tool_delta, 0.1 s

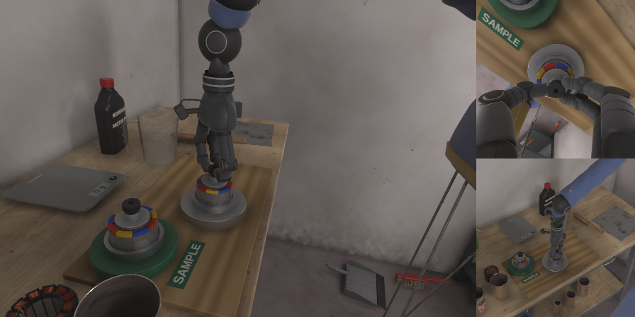R -29 292 535, 0 100 0, -41 0 91, 19, tips 0 -23 158, 15 19 160, -15 18 160. Camera 399, 3 43 90, 100 -7 0

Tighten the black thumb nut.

R501499500500500550485t500506497i500494498m500495498
